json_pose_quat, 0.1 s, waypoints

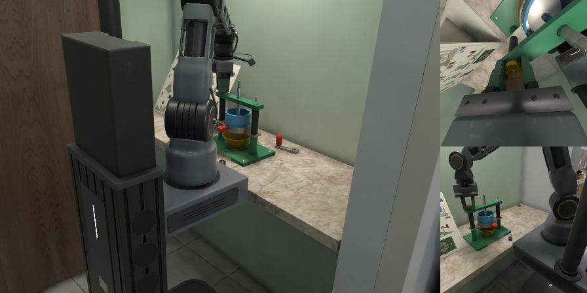R 400 263 216, 1 0 -100, -52 -86 -1, 29. Base. Camera -517 -776 591, 60 69 -40, 76 -65 2
{"arm": {"position": [0.400, 0.263, 0.216], "rotation": [0.003, -0.964, 0.267, -0.004], "gripper": 0.029}, "base": [0.000, 0.000, 0.000]}

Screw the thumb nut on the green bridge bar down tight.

{"arm": {"position": [0.399, 0.264, 0.217], "rotation": [0.006, -0.754, 0.657, -0.004], "gripper": 0.000}}
